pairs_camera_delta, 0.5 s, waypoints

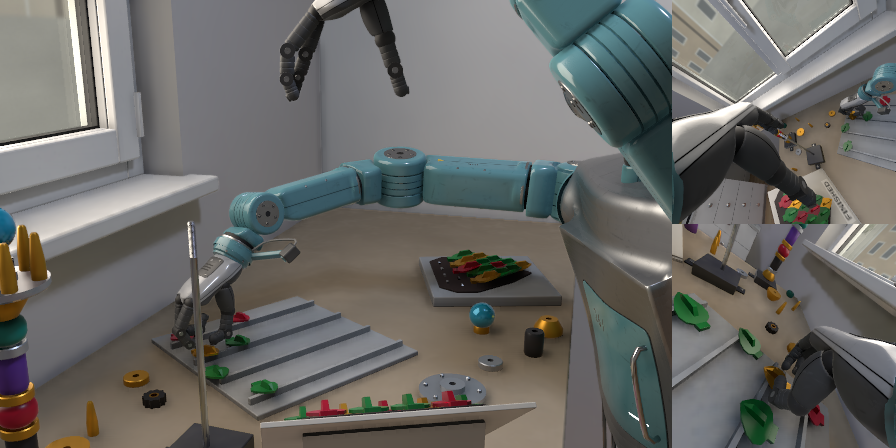R -196 185 1024, -3 99 13, -73 7 -68, 5, tips 17 32 106, 18 60 108, 6 43 74. L 12 -149 748, 1 97 26, 100 -3 6, 96, tips 15 12 123, 21 -106 124, 4 -106 125. Base. Camera 464, -1 -97 -26

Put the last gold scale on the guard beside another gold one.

R: position x=+5 y=+6 z=-2 rotation rx=-0.8 ry=-0.2 rz=-0.3 grip=-5 thumb thumb_x=+0 thumb_y=+5 thumb_z=+0 index index_x=+0 index_y=-8 index_z=-1 middle middle_x=+0 middle_y=+0 middle_z=+0 | L: position x=+0 y=+0 z=+0
